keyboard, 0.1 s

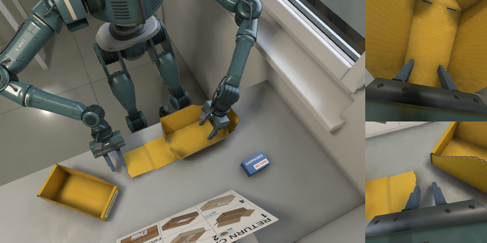R -247 876 321, 27 80 -53, -90 0 -45, 30. L 81 890 473, -30 94 -15, -44 0 90, 61. Base. Camera 907, -1 87 50, 100 1 0

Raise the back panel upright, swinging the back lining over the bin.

R> d3 f2 w2 L> x1
